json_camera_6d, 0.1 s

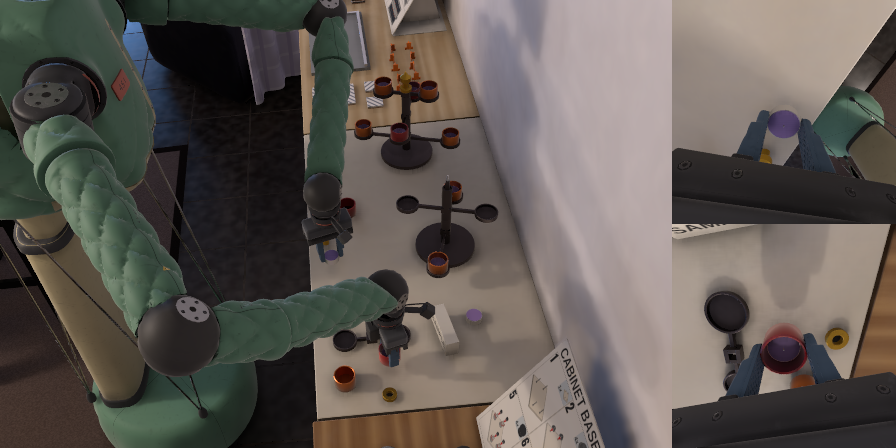R 117 277 1587, 8 69 72, 29 67 -68, 46. L -12 73 1783, 9 69 72, -95 28 -16, 36. Base. Camera 1397, -8 -69 -72
{"right": {"position": [0.117, 0.277, 1.587], "rotation": [0.954, -0.264, 0.144, 0.289, 0.673, -0.681], "gripper": 0.046}, "left": {"position": [-0.012, 0.073, 1.783], "rotation": [0.314, 0.665, -0.677, -0.946, 0.284, -0.160], "gripper": 0.036}, "base": [0.000, 0.000, 0.000]}

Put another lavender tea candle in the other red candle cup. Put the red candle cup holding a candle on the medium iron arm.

{"right": {"position": [0.134, 0.242, 1.588], "rotation": [0.934, -0.304, 0.186, 0.346, 0.651, -0.675], "gripper": 0.037}, "left": {"position": [-0.006, 0.028, 1.816], "rotation": [0.314, 0.668, -0.675, -0.946, 0.282, -0.161], "gripper": 0.000}, "base": [0.000, 0.000, 0.000]}
